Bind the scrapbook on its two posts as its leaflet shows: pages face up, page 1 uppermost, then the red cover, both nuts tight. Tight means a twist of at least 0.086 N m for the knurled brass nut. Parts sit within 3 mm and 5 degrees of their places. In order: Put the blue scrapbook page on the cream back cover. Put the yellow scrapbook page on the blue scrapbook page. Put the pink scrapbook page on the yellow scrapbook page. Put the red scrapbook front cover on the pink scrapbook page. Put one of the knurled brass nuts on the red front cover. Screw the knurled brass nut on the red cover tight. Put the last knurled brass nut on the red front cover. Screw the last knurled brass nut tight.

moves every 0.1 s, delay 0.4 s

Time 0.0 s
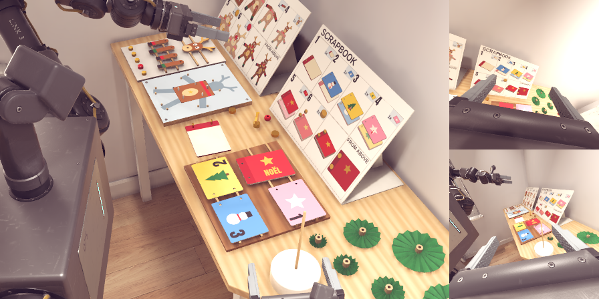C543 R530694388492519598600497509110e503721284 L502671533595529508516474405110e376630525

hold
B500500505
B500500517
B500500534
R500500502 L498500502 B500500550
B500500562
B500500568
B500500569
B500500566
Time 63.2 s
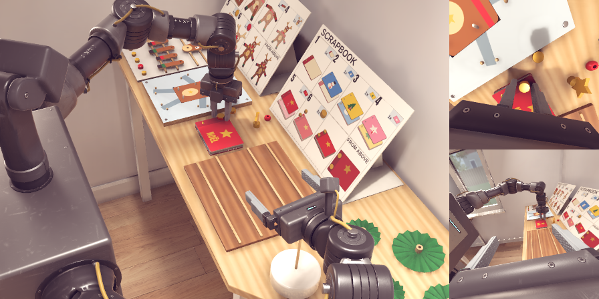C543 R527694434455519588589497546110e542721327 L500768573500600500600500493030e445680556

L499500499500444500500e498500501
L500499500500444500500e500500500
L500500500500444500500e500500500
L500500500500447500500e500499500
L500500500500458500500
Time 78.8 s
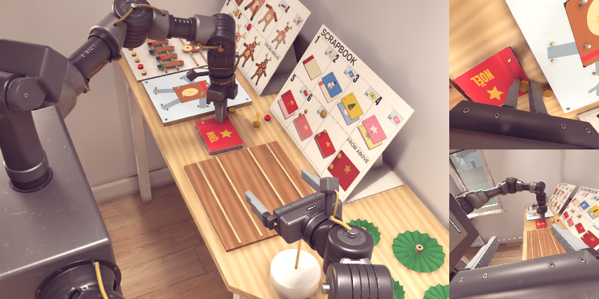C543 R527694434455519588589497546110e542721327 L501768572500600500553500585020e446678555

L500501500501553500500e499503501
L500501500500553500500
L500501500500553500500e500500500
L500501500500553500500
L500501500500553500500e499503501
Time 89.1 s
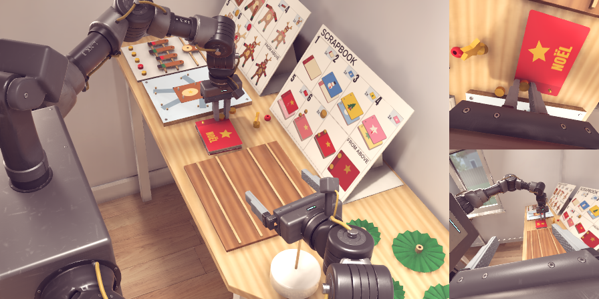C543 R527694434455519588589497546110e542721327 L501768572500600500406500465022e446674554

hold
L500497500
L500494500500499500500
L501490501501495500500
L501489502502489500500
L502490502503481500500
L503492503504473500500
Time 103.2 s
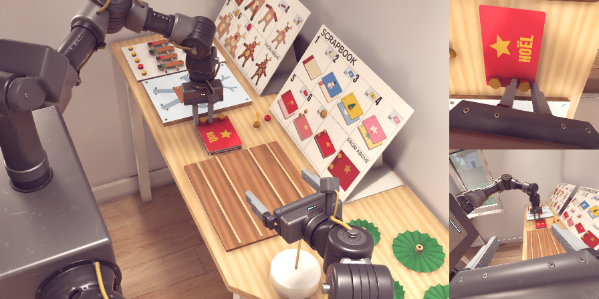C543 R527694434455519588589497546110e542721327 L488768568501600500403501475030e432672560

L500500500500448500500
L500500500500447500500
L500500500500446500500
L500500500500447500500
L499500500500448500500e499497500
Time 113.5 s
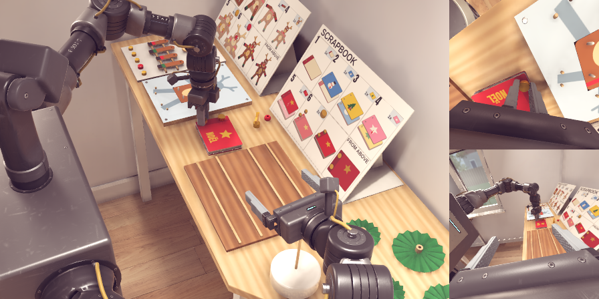C543 R527694434455519588589497546110e542721327 L488768568500600500558500581020e432676561

L500501500500552500500e500500500
L500501500500553500500e499504501
L500501500500552500500
L500501500500553500500
L500501500500553500500e500500500
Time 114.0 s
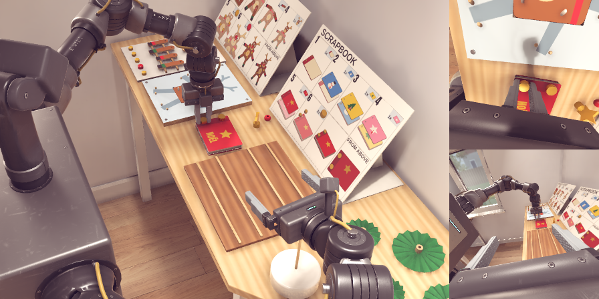C543 R527694434455519588589497546110e542721327 L488768568500600500600500507020e432674560

L500501500500553500500
L500501500500553500500e499504501
L500501500500553500500
L500501500500552500500
L500501500500553500500e498501501
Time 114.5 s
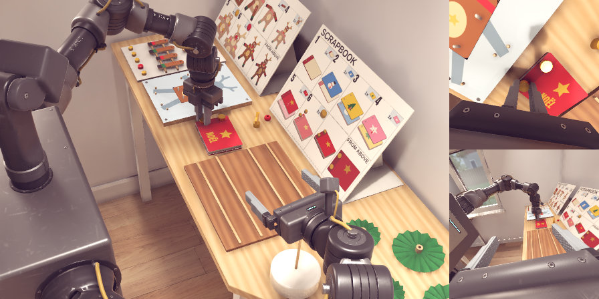C543 R527694434455519588589497546110e542721327 L488768568500600500562500422020e432673560

L500501500500552500500
L500500501500553500500e498502501
L500500501500552500500
L500500500499553500500
L500500500500553500500
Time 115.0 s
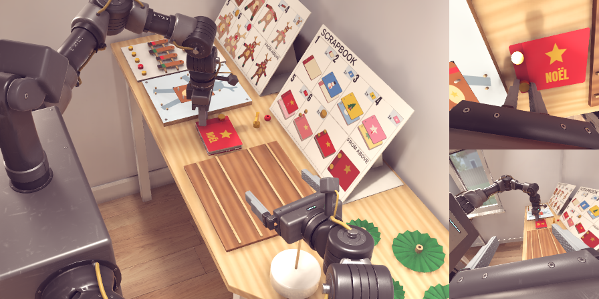C543 R527693434455519588589497546110e542721327 L488768568500600500461500408020e432674561

L500500500500542500500
L500500500500520500500
L500500500500505500500
hold
hold
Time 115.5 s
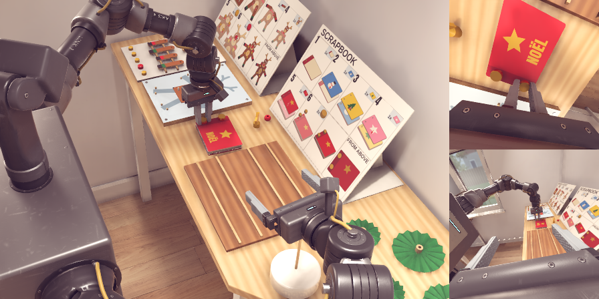C543 R527694434455519588589497546110e542721327 L488768568500600500405500470020e433672560

L500500500500500500510
hold
hold
hold
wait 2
L500500500500488500500
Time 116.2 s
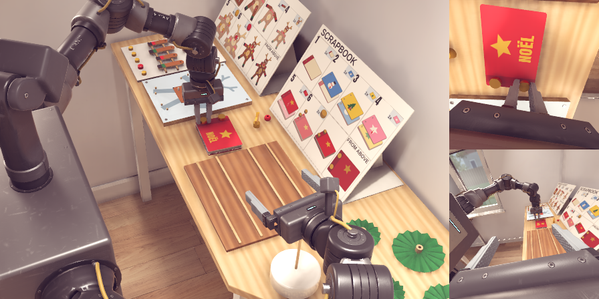C543 R527694434455519588589497546110e542721327 L488768568500600500402500480030e433672560

L500500500500467500500
L499500500500452500500
L499500500500448500500
L500500500500448500500
L500500500500447500500
L500500500500447500500
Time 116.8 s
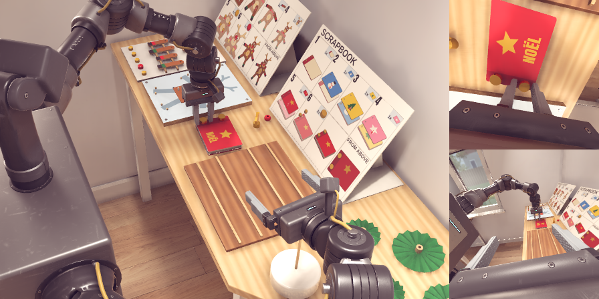C543 R527694434455519588589497546110e542721327 L488768568500600500413500450030e432674561

L500500500500447500500e498503501
L500500500500447500500
L500500499500448500500e500500500
L500500500500447500500
L500499500500447500500e500500500
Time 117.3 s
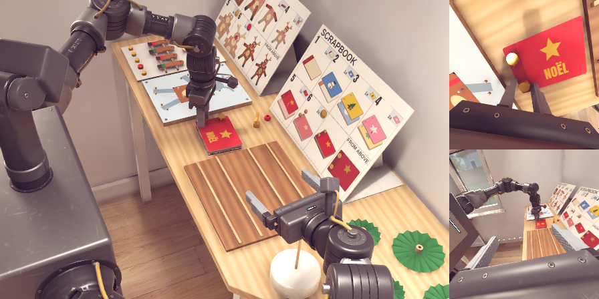C543 R527694434455519588589497546110e542721327 L488768568500600500493500400030e431678562

L499500500500447501500e502498499
L500500500500447500500
L501500500500447500500e501503500
L500500500500448500500e502497499
L500499500500447500500
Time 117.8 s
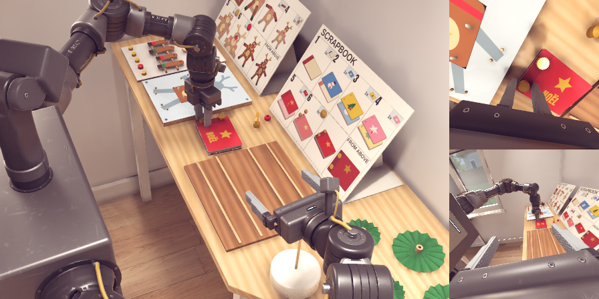C543 R527694434455519588589497546110e542721327 L488768568500600500578500438030e431678562

L500499499500447500500e500500500
L499500500500447500500e500500500
L500500500500447500500
L500500500500447500500e500499500
L500500500499447500500e502497499
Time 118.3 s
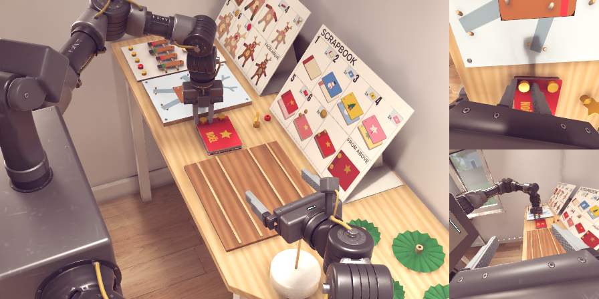C543 R527694434455519588589497546110e542721327 L488768568500600500592500539030e431678562

L500499500499455500500
L500499500500467500500
L500499500500481500500
L500500500500492500500
hold
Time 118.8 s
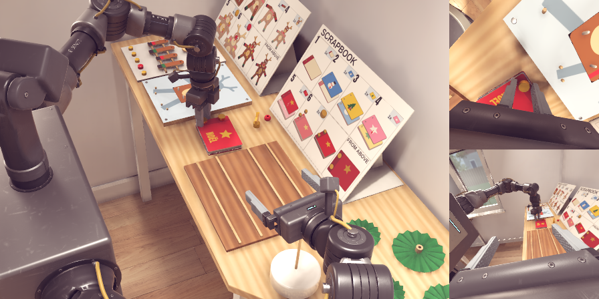C543 R527694434455519588589497546110e542721327 L488768568500600499523501597030e431678562

hold
L500500500500500500488
hold
hold
hold
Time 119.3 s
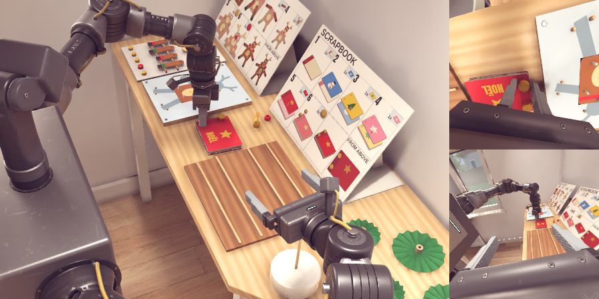C543 R527694434455519588589497546110e542721327 L488768568500600500505500600030e431679562

L500500499500505500500
L500501499500513500500
L500501500500525500500
L500501500500540500500e503492498
L500501500500549500500
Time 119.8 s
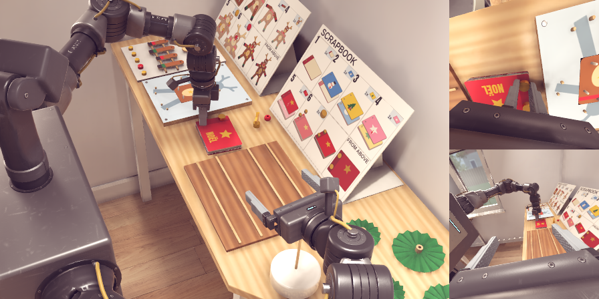C543 R527694434455519588589497546110e542721327 L488768568500600500508500600020e431679562

L500501500500553500500
L500501500500553500500
L500501500500553500500
L500501500500554500500
L500501500500554500500
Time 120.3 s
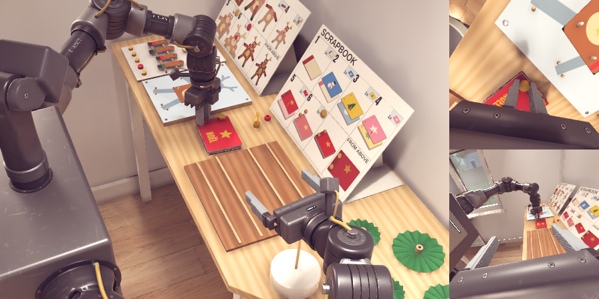C543 R527694434455519588589497546110e542721327 L488768568500600499572500570020e432676561

L500501500500553500500
L500501500500553500500e498502501
L500501500500553499500
L500501500500552499500
L500501500500553500500e498502501
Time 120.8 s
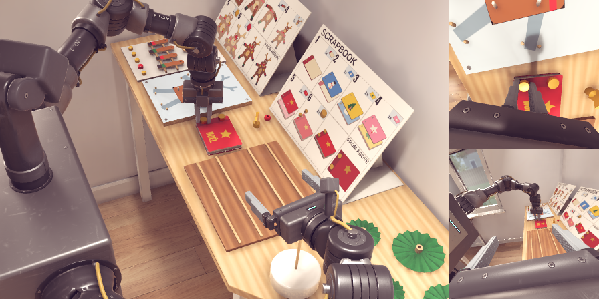C543 R527694434455519588589497546110e542721327 L488768568500600500598500478020e433673560

L500501500500554500500
L500501501500553500500e498502501
L500501501500553500500
L500501500500553500500
L500501500500553500500e498502501
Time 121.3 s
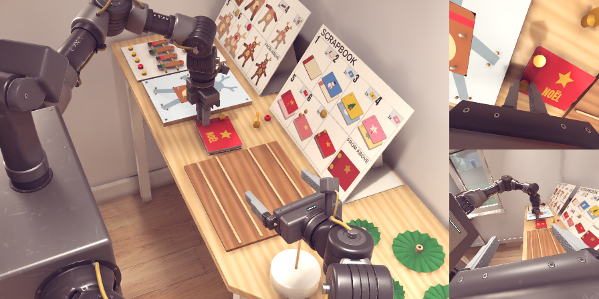C543 R527694434455519588589497546110e542721327 L488768568500600500536500407020e432674561

L500501500500553500500
L500501500500553500500e498502501
L500501500500552500500
L500500500500552500500
L500500500500542500500
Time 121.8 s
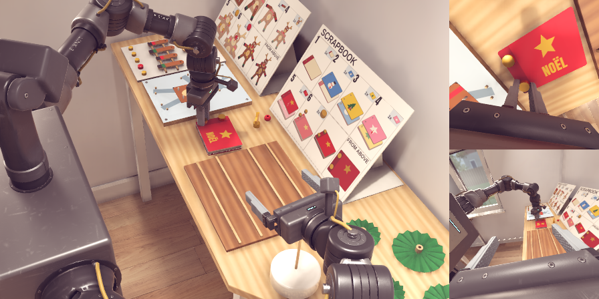C543 R527694434455519588589497546110e542721327 L488768568500600500442500418020e432674561

L500500500500521500500
L500500500500505500500
hold
hold
L500500500500500500510
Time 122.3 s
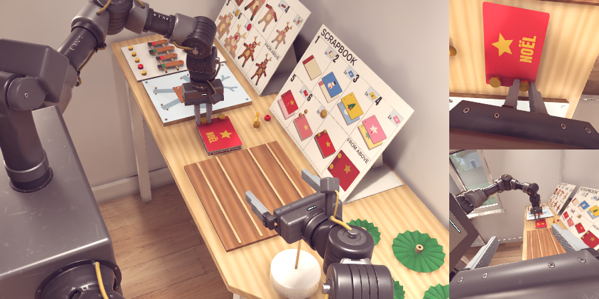C543 R527694434455519588589497546110e542721327 L488768568500600500402500481020e433673560

hold
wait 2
L500500500500488500500
L500500500500468500500
L500500500500453500500
L500500500500448500500
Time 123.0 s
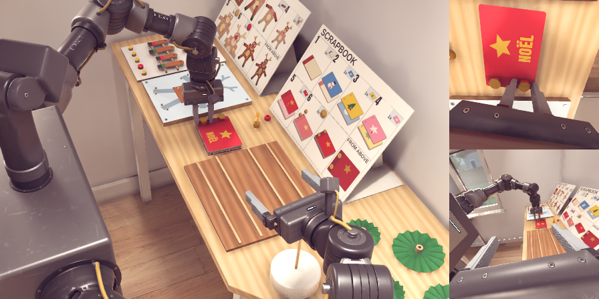C543 R527694434455519588589497546110e542721327 L488768568500600500402500481030e433673560

L499500500500447500500
L499500500500447500500
L500500500500446500500
L500500500500447500500e499506501
L500500500500448500500e499498500
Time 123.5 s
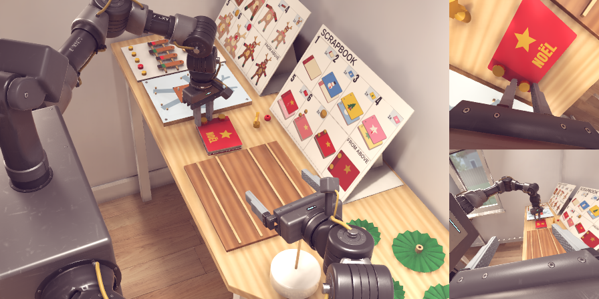C543 R527694434455519588589497546110e542721327 L488768568500600500436500423030e432677561

L500500500500447500500
L500499500500447500500e500500500
L500500500500447500500e502497499
L500500500500448500500
L500500499500447500500
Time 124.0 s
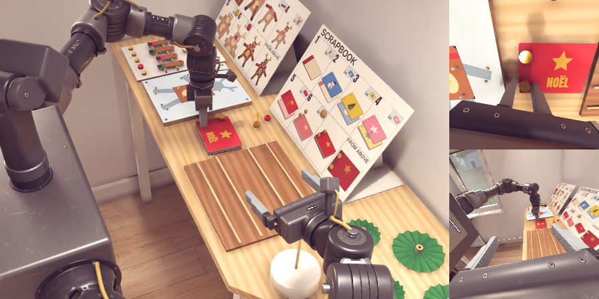C543 R527694434455519588589497546110e542721327 L488768568500600500529500404030e431679562

L500500500500447500500e500500500
L500500500500447500500
L500499500500447501500e502497499
L499500500500446501500e502497499
L500500500500447500500
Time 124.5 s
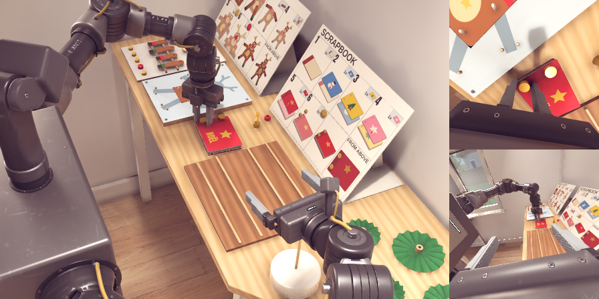C543 R527694434455519588589497546110e542721327 L488768568500600500596500471030e431679562

L500500499500448500500e500500500
L500500500500447500500e502497499
L500499500500447500500
L500499500500454500500e498502501
L500499500500468500500e502497499
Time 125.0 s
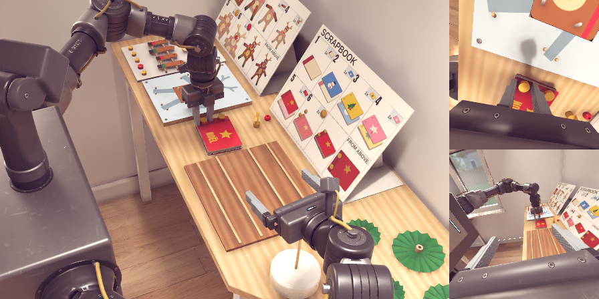C543 R527694434455519588589497546110e542721327 L488768568500600500571500570030e431679562

L500499500500481500500
hold
hold
hold
L500500500500500500488
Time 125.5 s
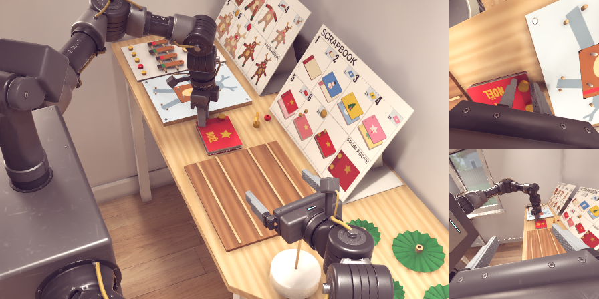C543 R527694434455519588589497546110e542721327 L488768568500600500511500599030e431678561

hold
hold
hold
L500500500500505500500
L500501500500512500500
L500502500500525500497
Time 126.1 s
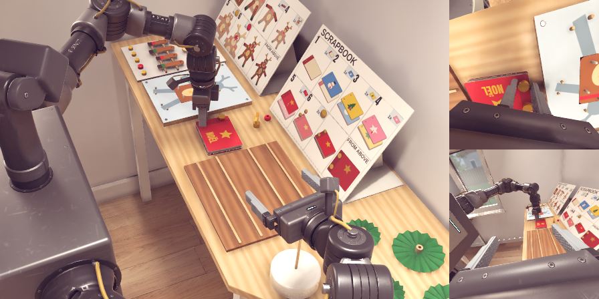C543 R527694434455519588589497546110e542721327 L488768568500600500507500600020e431678562

L500502500500540500500e503493498
L500502500500550500500
L500501500500553500500
L500501500500553500500
L500501500500554500500
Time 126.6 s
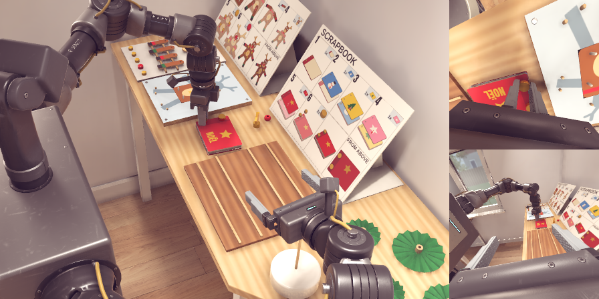C543 R527694434455519588589497546110e542721327 L488768568500600500533500594020e432677561

L500501499500553500500
L500501499500553500500e500500500
L500501500500553500500e499504501
L500501500500552500500
L500501500500553500500e499503501
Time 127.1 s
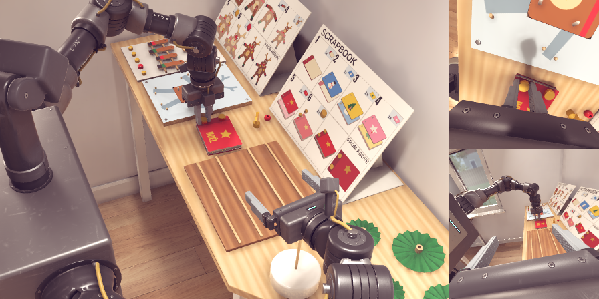C543 R527694434455519588589497546110e542721327 L488768568500600500597500526020e433673560

L500501500500553500500
L499501500500553500500
L499501500500553500500e500501500
L500501500500553500500
L500501501500553500500e498503501
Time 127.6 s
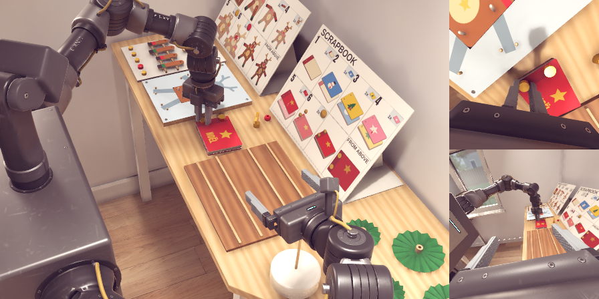C543 R527693434455519588589497546110e542721327 L488768568500600500576500435020e433674560

L500501501500553500500
L500501501500553500500
L500501500500553500500e498501501
L500501500500553500500
L500501500499553500500e498502501
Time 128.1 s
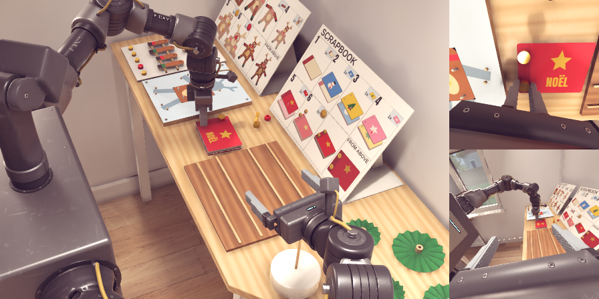C543 R527694434455519588589497546110e542721327 L488768568500600500488500401020e432674560

L500501500499553500500
L500501500500542500500
L500501501500521500500
hold
hold
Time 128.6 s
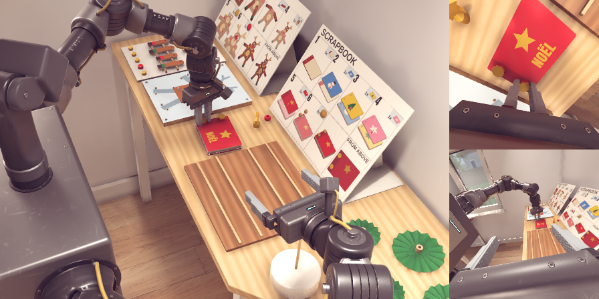C543 R527694434455519588589497546110e542721327 L488768568500600500411500454020e432674561

hold
L500501500500499500510
hold
hold
hold
L500499500501488500500
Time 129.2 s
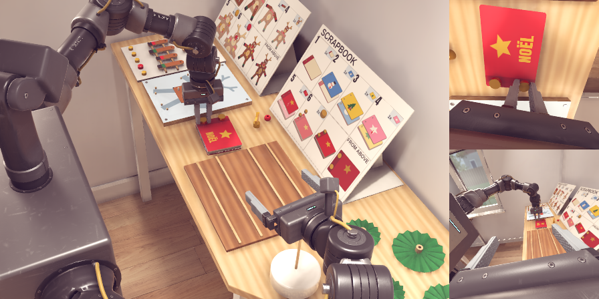C543 R527694434455519588589497546110e542721327 L488768568500600499402500481020e432673560

L500499500500468500500
L500500500500453500500
L500500500500448500500
L500500500500447500500
L500500500500446500500
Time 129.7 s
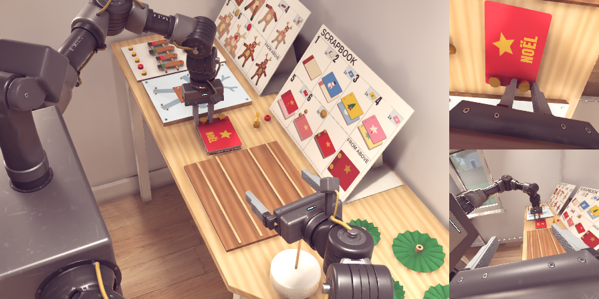C543 R527694434455519588589497546110e542721327 L488768568500600500412500452030e432674561

L500500500500447500500
L500500500500447500500e501503500
L500500500500447500500e502497499
L500499500500447500500
L499499500500447500500e500500500
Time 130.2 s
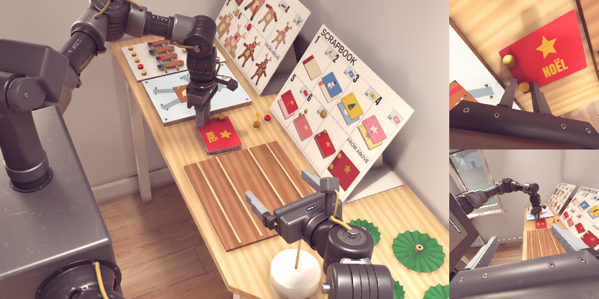C543 R527694434455519588589497546110e542721327 L488768568500600500481500402030e431679562

L499500500500447500500e502498499
L500500499500447500500
L500500500500447500500e502498499
L500500500500448500500
L500499500500447500500e500500500
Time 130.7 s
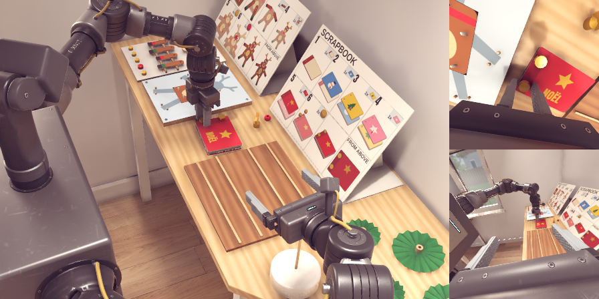C543 R527694434455519588589497546110e542721327 L488768568500600500578500437030e431678562

L499500500500447501500e500499500
L500500500500447501500
L501500500500446500500e500500500
L500500500500447500500e499497500
L500500500500448500500
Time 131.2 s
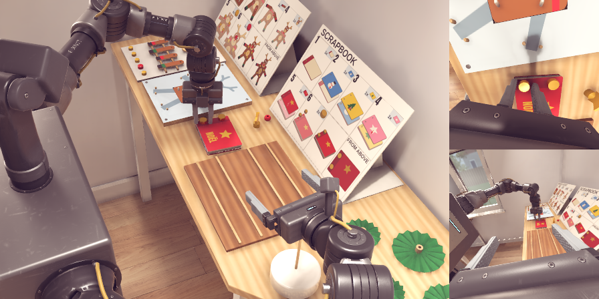C543 R527693434455519588589497546110e542721327 L488768568500600500596500529030e431678562

L500500500500448500500e500500500
L499499500500455500500
L500497500500467500500
L500497500500481500500e502498499
L500499500500492500500
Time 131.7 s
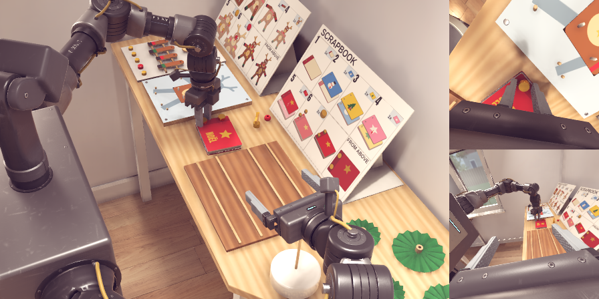C543 R527694434455519588589497546110e542721327 L488768568500600500539500592030e431679562

hold
L500500500
L500500500500501500484
hold
hold
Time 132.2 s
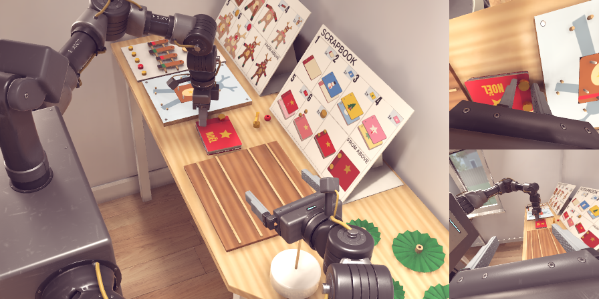C543 R527694434455519588589497546110e542721327 L488768568500600500506500600030e431678561

hold
L500501500500504500500
L500503500500512500493
L500504500500526500500
L500504500500541500500
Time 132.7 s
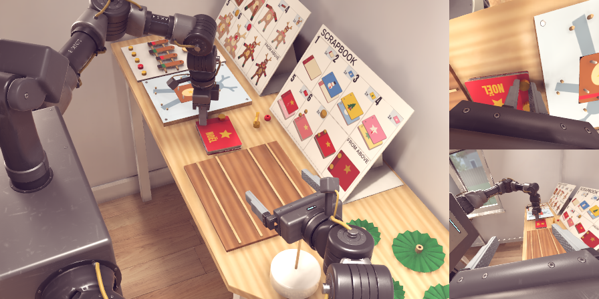C543 R527694434455519588589497546110e542721327 L488768568500600500507500600020e431678561

L500504500500551500500
L500504500500555500500e503492498
L500504500500556500500e505491497
L500504500500556500500e504496498
L500504500500556500500e501502500
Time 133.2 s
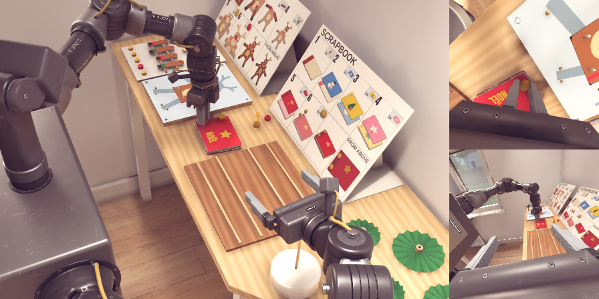C543 R527694434455519588589497546110e542721327 L488768568500600500558500581020e431677561

L500504500500556500500
L500504500500555500500e501502500
L500504500500556500500e501502500
L500504500500556500500e499504501
L500504500500556500500e501502500
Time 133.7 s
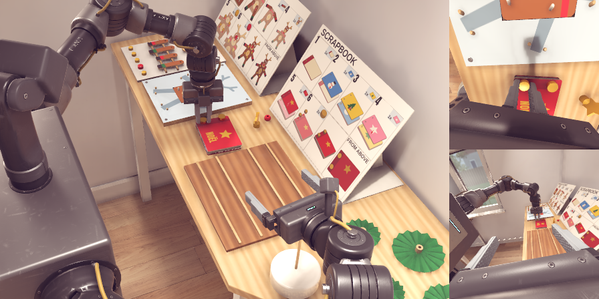C543 R527693434455519588589497546110e542721327 L488768568500600500600500493020e432674560

L501504500499556500500e501502500
L501504500499555500500e501502500
L501504500500556500500e500500500
L501504500500556500500e501502500
L501504500500556500500e501502500
